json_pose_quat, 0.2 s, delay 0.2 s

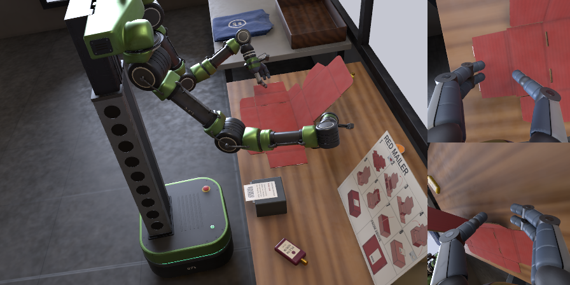R 701 -282 108, 25 47 -85, -26 -81 -52, 39, tips 0 -28 145, 12 28 146, -12 28 147. L 555 227 59, 43 -7 -90, -32 -94 -8, 47, tips 0 33 145, 12 -32 147, -12 -31 146. Base. Camera 239 -1451 1235, 0 74 -67, 98 -14 -15
{"right": {"position": [0.701, -0.282, 0.108], "rotation": [0.261, -0.948, 0.162, -0.087], "gripper": 0.039, "thumb": [0.000, -0.028, 0.145], "index": [0.012, 0.028, 0.146], "middle": [-0.012, 0.028, 0.147]}, "left": {"position": [0.555, 0.227, 0.059], "rotation": [0.002, -0.961, 0.167, -0.221], "gripper": 0.047, "thumb": [0.000, 0.033, 0.145], "index": [0.012, -0.032, 0.147], "middle": [-0.012, -0.031, 0.146]}, "base": [0.000, 0.000, 0.000]}

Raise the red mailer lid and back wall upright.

{"right": {"position": [0.735, -0.256, 0.057], "rotation": [0.288, -0.936, 0.189, -0.075], "gripper": 0.040}, "left": {"rotation": [0.004, -0.961, 0.166, -0.221], "middle": [-0.012, -0.032, 0.146]}}
